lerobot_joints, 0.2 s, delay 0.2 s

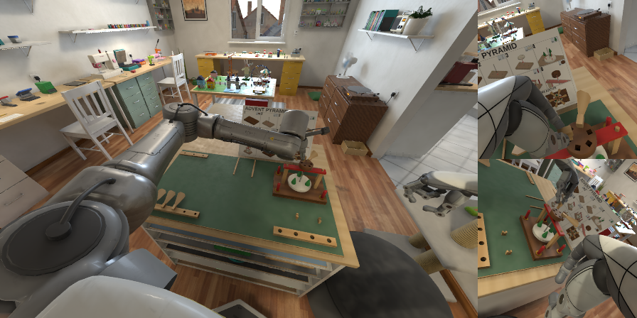R joints 76 85 -77 115 108 -44 -18, 603 -303 240, 0 0 -100, 52 85 0, 6, tips 17 35 123, 18 67 124, 7 47 80, -11 44 71. L joints 75 45 -77 109 43 -73 112, 709 42 217, 8 -33 -94, -95 -31 3, 0, tips 16 -38 134, 18 -61 136, 7 -48 68, -11 -46 60. Torso joints 721. Base. Camera 131 37 648, 66 35 -66, 47 -88 0
{"right_j1.pos": 76.2, "right_j2.pos": 84.6, "right_j3.pos": -76.9, "right_j4.pos": 115.3, "right_j5.pos": 107.6, "right_j6.pos": -44.0, "right_j7.pos": -17.5, "right_grip.pos": 6, "right_thumb_x.pos": 17.0, "right_thumb_y.pos": 34.7, "right_thumb_z.pos": 122.7, "right_index_x.pos": 18.2, "right_index_y.pos": 67.3, "right_index_z.pos": 123.9, "right_middle_x.pos": 7.0, "right_middle_y.pos": 47.2, "right_middle_z.pos": 80.2, "right_ring_x.pos": -10.7, "right_ring_y.pos": 43.6, "right_ring_z.pos": 71.3, "left_j1.pos": 75.3, "left_j2.pos": 44.8, "left_j3.pos": -76.6, "left_j4.pos": 108.7, "left_j5.pos": 43.4, "left_j6.pos": -73.2, "left_j7.pos": 112.0, "left_grip.pos": 0, "left_thumb_x.pos": 16.5, "left_thumb_y.pos": -38.3, "left_thumb_z.pos": 134.4, "left_index_x.pos": 17.9, "left_index_y.pos": -61.1, "left_index_z.pos": 135.7, "left_middle_x.pos": 7.2, "left_middle_y.pos": -48.4, "left_middle_z.pos": 67.9, "left_ring_x.pos": -11.0, "left_ring_y.pos": -46.3, "left_ring_z.pos": 60.1, "t1.pos": 721.4, "forward.pos": 0.0, "left.pos": 0.0, "turn_left.pos": 0.0}

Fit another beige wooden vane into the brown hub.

{"right_j1.pos": 76.2, "right_j2.pos": 84.5, "right_j3.pos": -76.9, "right_j4.pos": 115.2, "right_j5.pos": 107.7, "right_j6.pos": -44.0, "right_j7.pos": -17.7, "right_grip.pos": 6, "right_thumb_x.pos": 17.3, "right_thumb_y.pos": 35.4, "right_thumb_z.pos": 122.7, "right_index_x.pos": 18.3, "right_index_y.pos": 66.4, "right_index_z.pos": 123.8, "right_middle_x.pos": 6.9, "right_middle_y.pos": 47.4, "right_middle_z.pos": 80.5, "right_ring_x.pos": -10.7, "right_ring_y.pos": 43.6, "right_ring_z.pos": 71.4, "left_j1.pos": 75.0, "left_j2.pos": 44.7, "left_j3.pos": -76.6, "left_j4.pos": 108.6, "left_j5.pos": 43.0, "left_j6.pos": -73.1, "left_j7.pos": 112.1, "left_grip.pos": 0, "left_thumb_x.pos": 17.2, "left_thumb_y.pos": -52.7, "left_thumb_z.pos": 129.6, "left_index_x.pos": 20.2, "left_index_y.pos": -46.1, "left_index_z.pos": 129.6, "left_middle_x.pos": 7.1, "left_middle_y.pos": -48.4, "left_middle_z.pos": 67.7, "left_ring_x.pos": -10.9, "left_ring_y.pos": -46.0, "left_ring_z.pos": 59.9, "t1.pos": 721.4, "forward.pos": 0.0, "left.pos": 0.1, "turn_left.pos": 0.0}
